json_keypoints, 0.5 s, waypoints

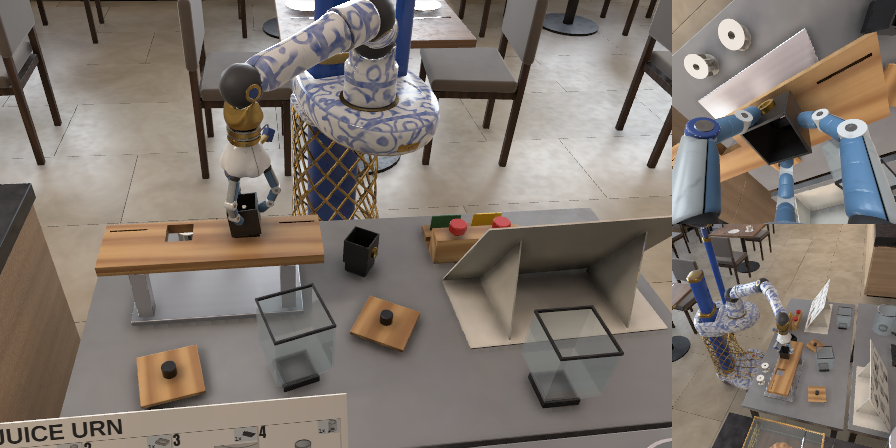R 451 -446 204, 0 -2 -100, 97 25 -1, 52, tips 0 -38 146, 23 13 144, -32 23 146. Base. Camera 1359 -665 891, -72 32 -62, 39 92 3
{"arm": {"points": [451.7, -443.5, 324.1, 416.3, -454.7, 204.4, 486.3, -436.8, 203.8], "thumb": [0.0, -37.6, 146.4], "index": [22.6, 12.9, 144.1], "middle": [-31.6, 22.6, 145.9]}, "base": [0.0, 0.0, 0.000]}

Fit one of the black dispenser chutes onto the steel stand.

{"arm": {"points": [451.3, -444.9, 315.9, 422.6, -454.5, 196.2, 479.3, -440.0, 195.7], "thumb": [-1.0, -20.0, 141.4], "index": [17.5, 9.9, 142.1], "middle": [-15.7, 1.6, 138.9]}, "base": [0.0, -0.1, 0.000]}
